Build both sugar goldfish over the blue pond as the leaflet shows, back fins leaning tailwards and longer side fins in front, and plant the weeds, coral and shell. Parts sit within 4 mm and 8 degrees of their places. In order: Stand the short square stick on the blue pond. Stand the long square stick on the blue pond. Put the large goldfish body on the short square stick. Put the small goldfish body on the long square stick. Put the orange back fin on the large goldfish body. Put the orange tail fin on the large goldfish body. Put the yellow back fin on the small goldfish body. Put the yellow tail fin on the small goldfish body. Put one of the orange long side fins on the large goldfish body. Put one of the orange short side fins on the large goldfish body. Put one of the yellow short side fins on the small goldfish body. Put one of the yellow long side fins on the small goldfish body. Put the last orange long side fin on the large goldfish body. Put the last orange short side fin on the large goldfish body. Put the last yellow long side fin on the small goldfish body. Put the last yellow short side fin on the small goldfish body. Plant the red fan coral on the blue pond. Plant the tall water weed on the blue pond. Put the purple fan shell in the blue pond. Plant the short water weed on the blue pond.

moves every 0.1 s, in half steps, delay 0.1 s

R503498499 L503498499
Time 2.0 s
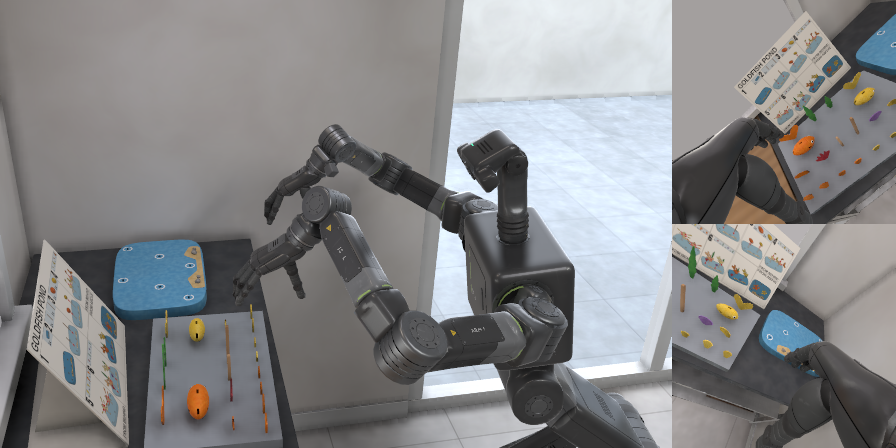C526 R483705668500600500400500495096t515488623i521606624m504606625r487607622l472604602e547697724 L476693563500600500600500505096t515512623i521394624m504394625r487393622l472396602e538680504

Rm500498500
Ri498500500m500481499r500489501l500498501
Ri496500500m500456485r500458494l502476507
Ri495500500m502446462r502437467l506446496
Rm502461457r503451448l507440468
Ri498500500m502484470r502479458l505463455
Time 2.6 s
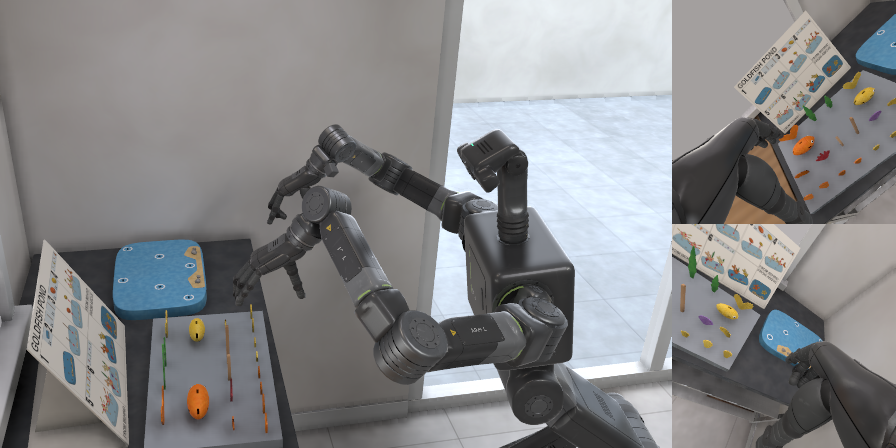C526 R483705668500600500400500495076t515488623i517605624m505552598r489549601l476560605e547697724 L476693563500600500600500505096t515512623i521394624m504394625r487393622l472396602e538680504

Rl501490466
Rm500499494l500501485
Rm500500496r500500498l501500496
Rr500500498l501500498 B503499501
Rr500500498 B512498504
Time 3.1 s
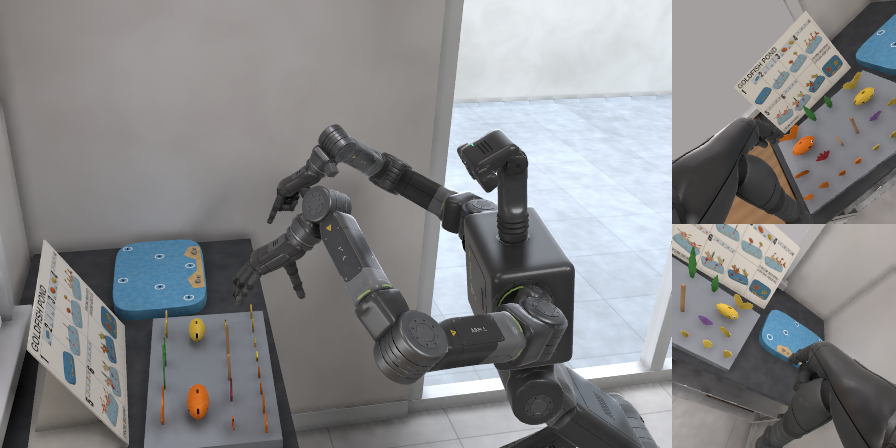C526 R483705668500600500400500495072t515488623i515605624m506544576r490539570l479538562e547697724 L476693563500600500600500505096t515512623i521394624m504394625r487393622l472396602e538680504

Rr500500498l500501498 B524496509
Rl500501499 B536495513
B546493516
Rr500501499 B553492519
B558491521
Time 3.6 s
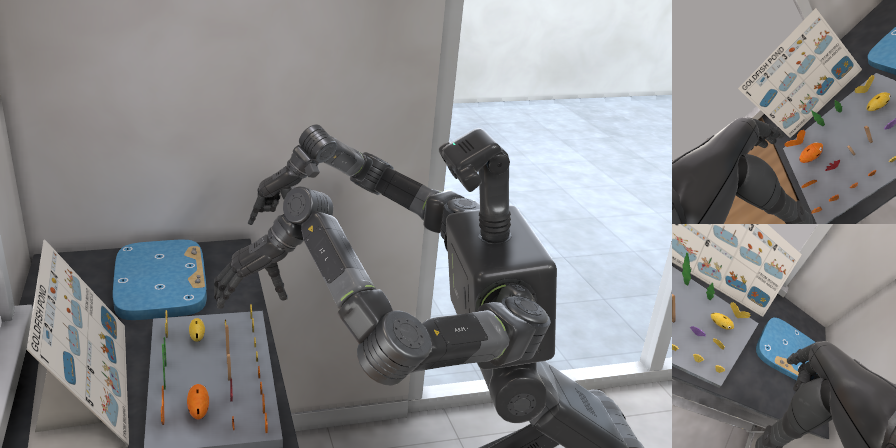C526 R465705664500600500400500491072t515488623i515606624m506544575r490539567l479539560e523697722 L462693559500600500600500509096t515512623i521394624m504394625r487393622l472396602e524680502

Rr500501499 B560491522
B560491521
B557491521
B552492519
B542493516
